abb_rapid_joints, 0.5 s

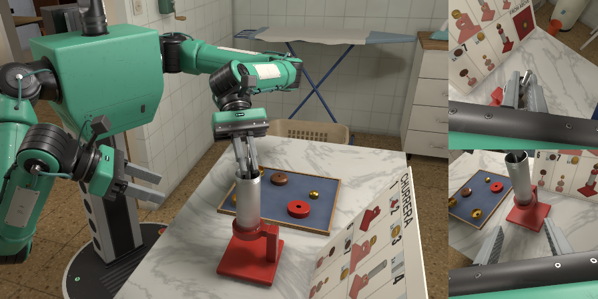R joints 38 25 -6 112 73 -91 159, 613 -177 232, 41 75 -53, 88 -48 0, 59. L joints 85 26 -75 100 -130 64 47, 709 -19 251, 68 -41 -61, -51 -86 0, 11. Torso joints 567. Base. Camera 1165 -476 633, -67 58 -47, 67 74 -3
T_ROB_R: MoveAbsJ [38.2,25.2,-6.2,112.5,72.6,-90.9,159.1], vmax, fine, tool0;
T_ROB_R: g_MoveTo 59.2;
T_ROB_L: MoveAbsJ [84.5,25.6,-75.2,99.7,-129.7,64.0,47.1], vmax, fine, tool0;
T_ROB_L: g_MoveTo 11.5;
Set_torso [567.5];
Set_base [0.0,0.0,0.0];

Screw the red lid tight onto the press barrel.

T_ROB_R: MoveAbsJ [38.1,25.3,-6.1,112.6,72.6,-90.9,159.2], vmax, fine, tool0;
T_ROB_L: MoveAbsJ [84.4,25.6,-75.2,99.7,-129.4,63.9,47.1], vmax, fine, tool0;
T_ROB_L: g_MoveTo 41.5;
Set_base [-0.1,-0.1,0.0];
